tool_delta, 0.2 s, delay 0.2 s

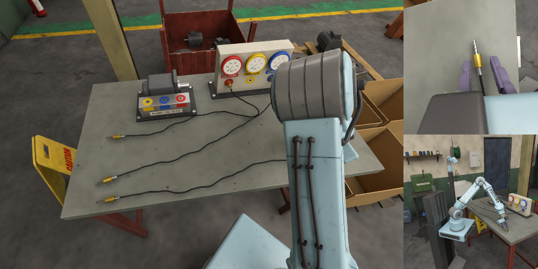R 480 578 340, 60 79 12, 19 0 -98, 32. Base. Camera 617, 0 83 56, 100 0 0

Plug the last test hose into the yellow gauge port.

R486503518499500501500 B500500500
